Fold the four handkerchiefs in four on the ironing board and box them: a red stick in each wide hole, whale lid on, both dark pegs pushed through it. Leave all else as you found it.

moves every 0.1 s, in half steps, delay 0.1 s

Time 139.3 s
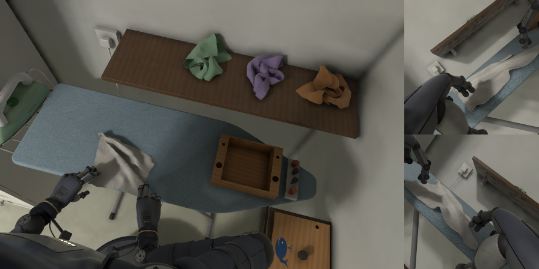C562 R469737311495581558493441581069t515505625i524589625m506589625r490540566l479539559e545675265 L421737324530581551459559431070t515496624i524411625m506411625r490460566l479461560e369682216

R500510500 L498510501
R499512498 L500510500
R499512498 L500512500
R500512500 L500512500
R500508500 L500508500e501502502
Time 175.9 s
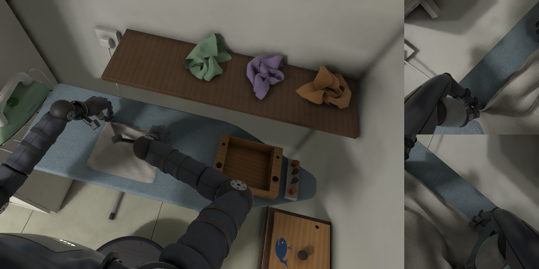C562 R474735363500600500522500598074t515502623i523592624m506589624r490540566l478539559e533664294 L427731388509599505449509414000t514460625i524451625m505451626r490457556l478458551e371691297

R502502510t501520501i500488502m500492501r500500498l501501498e496494508
R504500511t501533498i500482501m500485500r500500497
R503502509t502534496i500483500m500484499l501500497
R503504509t502526495i500486498m500486498r500500497l501500497
R503504507t501510498i500488498m500490499r500500497
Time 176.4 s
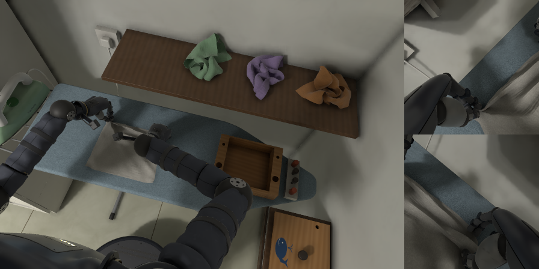C562 R475734366500600501522499598023t517535620i523575625m506573623r490540563l479539556e532663295 L427732388509599505449509414000t514460625i524451625m505451626r490457556l478458551e371691297

R502502506t499499501i500492499m500494500l500500498
R500502506t499494502i500496500m501498501r500500497l500500498
R500500506t499493503l500500498
R500500506t499495502i500500501m500500501r500501498l500501498
R501500508t499496502m500500501
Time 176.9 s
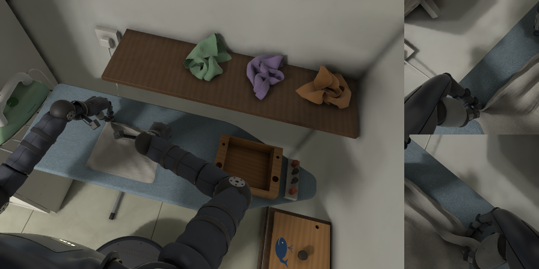C562 R475735367500600500522500598020t516532623i523567624m506567624r490540559l479540553e532663295 L427732388509599505449509414000t514460625i524451625m505451626r490457556l478458551e371691297

R503502507t500497501r500502500l500501500
R503502507t500498501m500500501r500501502l500500502
Rr500500503l500500503
Rt500499501r500499503
Rr500499503l501499502
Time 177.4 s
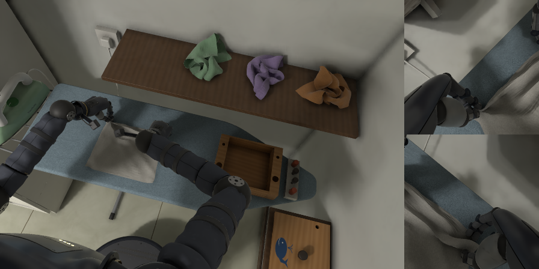C562 R475734368500600500522500598024t515528624i523567625m506567625r490541561l478540555e531663296 L427731388509599505449509414000t514460625i524451625m505451626r490457556l478458551e371691297

Rl501499502
Rr500500502
hold
R501500497t500507498i500497500m500496499
R500494494t501517495i500492499m500492498r500500498l500501499
R498492494501502497500t502525491i499487497m500488496r500500497l500500498
Rt502522491i499488496m500489496l500500498
